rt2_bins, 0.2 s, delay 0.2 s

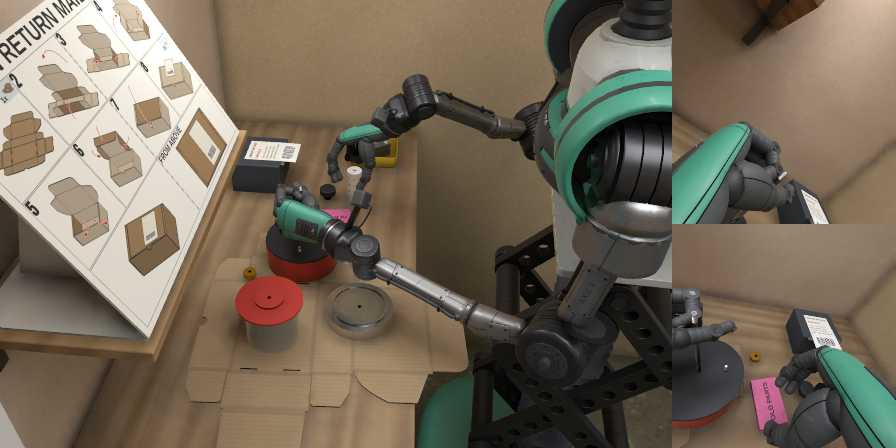R 435 -130 125, 10 23 -97, 92 -39 0, 38, tips 15 20 124, 24 73 125, 7 74 125, -10 40 66, -21 39 60. L 527 -46 157, 38 -93 -3, -92 -37 -14, 0, tips 9 -38 125, 20 -38 72, 6 -37 71, -9 -37 59, -22 -38 55. Base. Camera 238 883 839, 17 -76 -62, -98 -22 0

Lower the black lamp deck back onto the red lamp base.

0 128 128 128 128 128 128 155 128 128 128 128 128 128 128 128 128 128 128 128 128 128 128 128 128 128 128 128 128 220 129 138 127 128 127 128 128 129 128 128 128 128 128 128 128 128 128 128
